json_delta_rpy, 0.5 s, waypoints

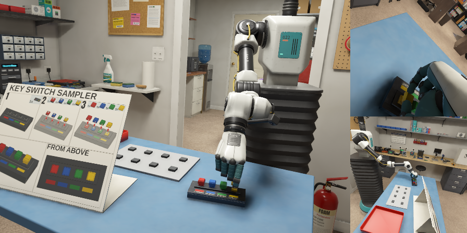R 651 -240 891, 0 0 -100, 99 -12 0, 6, tips 18 32 107, 19 60 108, 7 45 62, -10 43 56, -22 42 51. Base. Camera 1339 -319 1234, -96 -13 -23, -14 99 4

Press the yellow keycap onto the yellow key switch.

{"arm": {"position": {"x": -0.2, "y": 0.1, "z": -11.4}, "rotation": {"roll": 0.0, "pitch": -0.1, "yaw": 0.0}, "grip": 0.00, "thumb": {"thumb_x": 0.5, "thumb_y": 8.3, "thumb_z": -4.5}, "index": {"index_x": 0.4, "index_y": -8.6, "index_z": -4.6}, "middle": {"middle_x": 0.0, "middle_y": 0.0, "middle_z": -0.1}, "ring": {"ring_x": -0.1, "ring_y": 0.3, "ring_z": -0.2}, "little": {"little_x": 0.4, "little_y": 0.0, "little_z": 0.0}}}
